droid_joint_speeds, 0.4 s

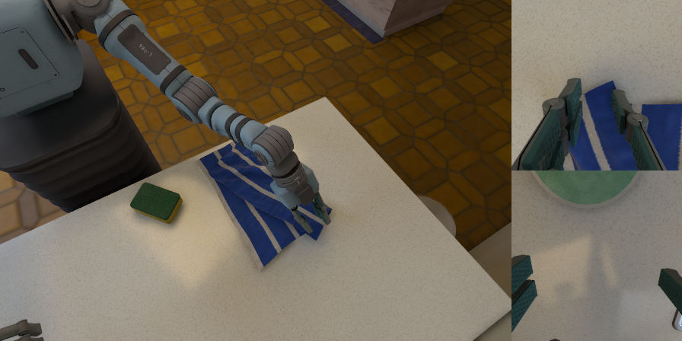R joints 70 0 45 0 -115 0, 553 -212 77, 0 0 -100, 0 -100 0, 120. L joints 55 21 53 8 -76 -12, 624 424 31, 51 20 -84, 8 -98 -19, 32. Torso joints 488. Camera 758 193 678, -43 25 -87, 52 85 -1

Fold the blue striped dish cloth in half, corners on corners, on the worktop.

[0.00, 0.00, 0.00, 0.00, 0.00, 0.00, 0.00, 0.11, -0.04, -0.45, -0.04, 0.34, -0.07, 0.73, 0.000]
